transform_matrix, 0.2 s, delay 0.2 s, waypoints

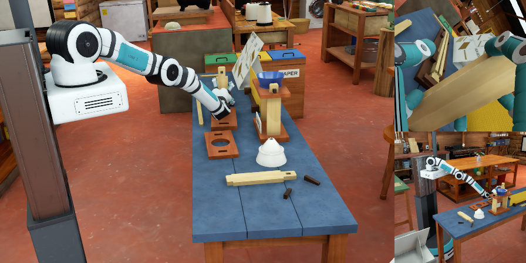R 726 533 126, 41 91 1, 91 -41 0, 99, tips 0 -57 147, 54 -19 147, 34 47 146, -34 47 146, -54 -18 147. Base. Camera -11 -1106 713, 32 86 -40, 92 -37 -7
matrix: 0.001 0.911 0.412 0.726 -0.006 -0.412 0.911 0.533 1.000 -0.003 0.005 0.126; gripper: 0.099; thumb: 0.000 -0.057 0.147; index: 0.054 -0.019 0.147; middle: 0.034 0.047 0.146; ring: -0.034 0.047 0.146; little: -0.054 -0.018 0.147
base: 0.000 0.000 0.000

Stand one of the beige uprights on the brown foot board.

matrix: -0.008 0.911 0.412 0.726 -0.003 -0.412 0.911 0.534 1.000 0.006 0.006 0.125; gripper: 0.122; thumb: 0.000 -0.069 0.146; index: 0.069 -0.022 0.146; middle: 0.043 0.058 0.146; ring: -0.043 0.058 0.146; little: -0.070 -0.022 0.146
